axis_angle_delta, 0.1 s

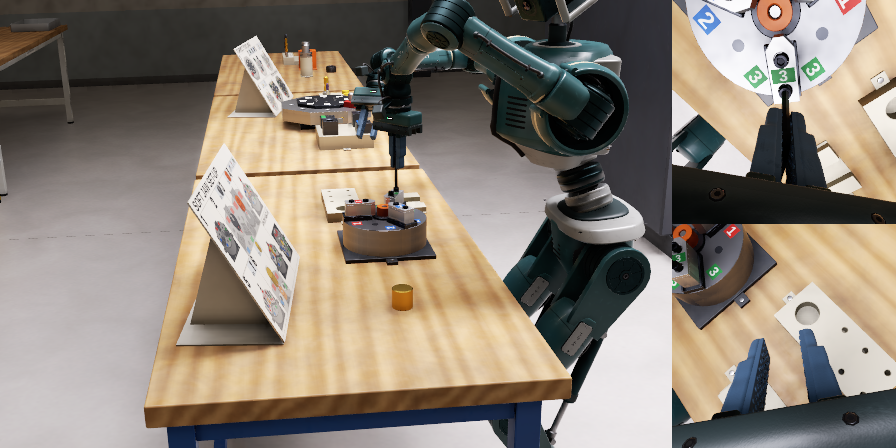R 402 -302 199, 31 55 -77, 86 -50 -1, 26. L 359 -88 178, 0 0 -100, 63 -78 0, 6. Base. Camera 671 1836 692, -8 -94 -32, -100 9 -2

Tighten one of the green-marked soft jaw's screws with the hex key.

right position: 0.0 0.0 0.0
left position: -0.1 0.2 0.0; rotation: 0.00 0.00 -1.00 29.0; gripper: 0.0
base: 0.0 0.0 0.0
